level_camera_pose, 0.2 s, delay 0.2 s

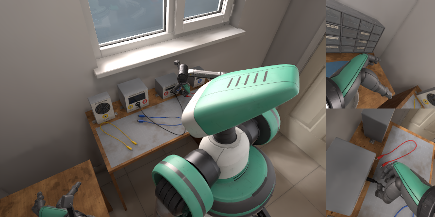R 101 831 920, -50 86 3, 81 46 36, 6, tips 17 32 106, 18 62 108, 6 43 74, -10 40 66, -21 39 59. L -327 643 235, -25 46 85, 95 -5 30, 96, tips 15 12 123, 21 -106 124, 4 -106 125, -13 -107 122, -28 -104 102. Base. Camera 1648, 1 73 69, 100 -2 0
R525708480450586503581546536006t500500500i500500500m500500500r500500500l500500500 L418661309475546585595495530096t500500500i500500500m500500500r500500500l500500500 B500500500

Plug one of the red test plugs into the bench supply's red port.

R529701477452588502570537561006m500499500l501500500
